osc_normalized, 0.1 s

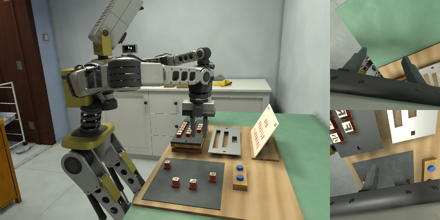R 457 -181 112, 0 0 -100, 100 -8 0, 29. L 455 323 153, 0 0 -100, 70 -71 0, 80. Base. Camera 505 -1027 448, -19 94 -28, 98 18 -5

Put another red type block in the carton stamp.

[0.051, -0.156, -0.009, 0.000, 0.000, 0.000, 0.41, 0.000, 0.000, 0.000, 0.000, 0.000, 0.000, -0.45, 0.000, 0.000, 0.000]
